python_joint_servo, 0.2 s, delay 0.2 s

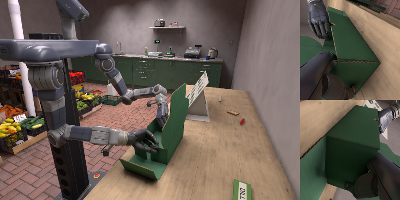R joints 68 -6 -57 108 51 -58 -131, 514 -139 59, 90 -6 -43, 8 100 4, 0, tips 13 42 124, 19 54 126, 3 55 126, -12 43 119, -28 49 110. L joints 49 33 -62 92 65 -69 -93, 521 105 35, 57 -12 -81, 15 99 -4, 11, tips 15 -35 122, 21 -60 125, 4 -60 124, -12 -59 121, -27 -60 109. Torso joints 561. Base. Camera 672 -700 503, -29 89 -34, 95 31 1
right.servo_j([1.196, -0.108, -0.996, 1.879, 0.897, -1.016, -2.286])
right.gripper.move(0.000)
right.move_thumb(0.013, 0.042, 0.124)
right.move_index(0.019, 0.054, 0.126)
right.move_middle(0.003, 0.055, 0.126)
right.move_ring(-0.012, 0.043, 0.119)
right.move_little(-0.028, 0.049, 0.110)
left.servo_j([0.847, 0.570, -1.077, 1.609, 1.138, -1.208, -1.630])
left.gripper.move(0.011)
left.move_thumb(0.015, -0.035, 0.122)
left.move_index(0.021, -0.060, 0.125)
left.move_middle(0.004, -0.060, 0.124)
left.move_ring(-0.012, -0.059, 0.121)
left.move_little(-0.027, -0.060, 0.109)
torso.move(0.561)
base.move(0.000, 0.000, 0.000)

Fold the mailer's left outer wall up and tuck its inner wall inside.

right.servo_j([1.196, -0.107, -0.992, 1.835, 0.914, -1.003, -2.335])
right.move_thumb(0.019, 0.070, 0.110)
right.move_index(0.020, 0.036, 0.118)
right.move_middle(0.004, 0.044, 0.121)
right.move_ring(-0.012, 0.047, 0.121)
right.move_little(-0.028, 0.050, 0.110)
left.servo_j([0.847, 0.557, -1.082, 1.584, 1.134, -1.199, -1.653])
left.gripper.move(0.000)
left.move_thumb(0.020, -0.057, 0.114)
left.move_index(0.020, -0.042, 0.119)
left.move_middle(0.004, -0.052, 0.121)
left.move_ring(-0.012, -0.055, 0.120)
left.move_little(-0.027, -0.057, 0.109)
torso.move(0.560)
